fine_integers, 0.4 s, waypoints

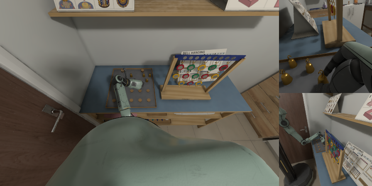R 634 -217 842, 49 -43 -76, -66 -76 0, 8, tips 20 36 148, 21 74 150, 8 52 87, -13 49 76. Base. Camera 97 -23 1549, 51 -18 -84, -33 -94 0
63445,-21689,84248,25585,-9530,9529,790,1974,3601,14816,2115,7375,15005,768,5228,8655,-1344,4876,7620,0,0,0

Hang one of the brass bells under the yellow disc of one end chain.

56544,-24220,87975,26420,-8583,9658,0,2074,4701,14616,2298,6357,14661,773,5237,8054,-1343,4977,7133,0,10,-9
